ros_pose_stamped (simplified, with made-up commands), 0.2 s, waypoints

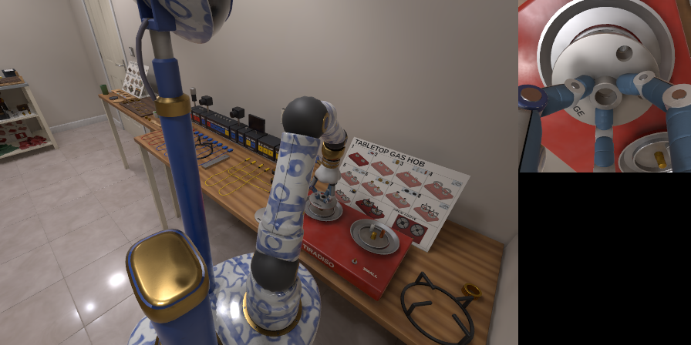R 456 180 125, 1 1 -100, 64 -77 0, 23, tips 0 -18 147, 18 10 146, -17 9 146. Base. Camera -190 -265 731, 50 66 -56, 80 -59 1
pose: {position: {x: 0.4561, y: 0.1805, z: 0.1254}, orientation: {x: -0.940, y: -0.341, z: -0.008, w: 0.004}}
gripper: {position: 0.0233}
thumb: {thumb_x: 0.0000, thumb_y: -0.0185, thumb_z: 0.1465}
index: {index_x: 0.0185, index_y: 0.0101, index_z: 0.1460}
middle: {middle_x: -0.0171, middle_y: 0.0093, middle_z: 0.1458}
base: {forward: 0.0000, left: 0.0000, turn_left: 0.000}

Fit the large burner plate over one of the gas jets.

pose: {position: {x: 0.4561, y: 0.1807, z: 0.1142}, orientation: {x: -0.940, y: -0.342, z: -0.009, w: 0.007}}
gripper: {position: 0.0086}
thumb: {thumb_x: 0.0000, thumb_y: -0.0054, thumb_z: 0.1405}
index: {index_x: 0.0037, index_y: -0.0004, index_z: 0.1381}
middle: {middle_x: -0.0036, middle_y: -0.0002, middle_z: 0.1386}
